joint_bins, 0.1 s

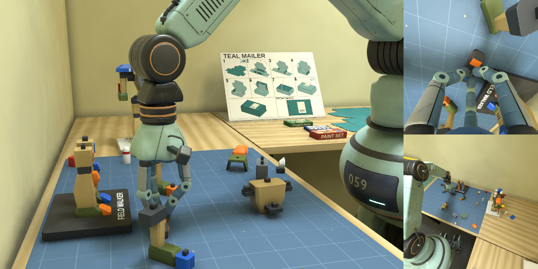R joints 1 41 85 0 45 27, 547 -9 820, 0 0 -100, 89 -46 0, 7, tips 0 -11 147, 11 6 147, -9 6 147. Torso joints 236. Base. Camera 776 585 1099, -45 -86 -23, -89 46 0

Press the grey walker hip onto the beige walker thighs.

128 126 128 128 130 128 0 128 128 128 128 128 128 128 128 128 128 128 128 128
